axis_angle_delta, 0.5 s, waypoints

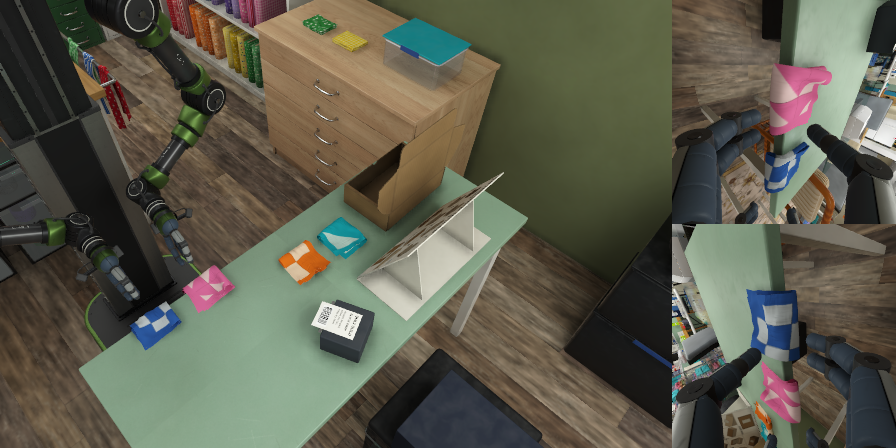R 316 -84 48, 73 7 -68, -68 0 -73, 47, tips 0 -33 146, 12 31 147, -12 31 147. L 316 87 51, 73 -6 -68, 68 1 73, 48, tips 0 33 145, 12 -32 147, -12 -32 147. Base. Camera 1193 -192 1204, -45 46 -77, 69 72 2

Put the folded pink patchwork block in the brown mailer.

right position: 1.0 0.1 -4.6; rotation: 0.02 -1.00 0.02 22.8; gripper: 5.2; thumb: 0.0 -0.2 0.0; index: 0.0 0.2 0.0; middle: 0.0 0.2 0.0
left position: 1.0 0.0 -4.7; rotation: 0.00 -1.00 0.00 22.9; gripper: 5.1; thumb: 0.0 0.2 0.0; index: 0.0 -0.2 0.0; middle: 0.0 -0.2 0.0
base: 0.0 0.0 0.0
